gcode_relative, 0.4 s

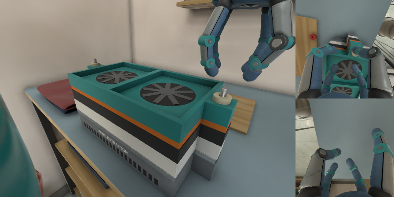R 398 -115 229, 0 0 -100, 80 -61 0, 20, tips 0 -20 123, 75 0 122, 0 14 124, -32 0 123. L 368 130 195, -1 0 -100, -46 -89 1, 47, tips 0 30 123, 31 0 123, 0 -30 123, -30 0 123. Base. Head 47 27. Camera 140 67 244, 61 65 -45, 73 -68 0

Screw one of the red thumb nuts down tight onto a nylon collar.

T1 G91 G1 X0.0 Y0.0 Z0.0 A0.0 B0.0 C0.0 S20.6
T2 G91 G1 X41.5 Y12.4 Z0.2 A0.3 B-0.1 C15.1 S47.7
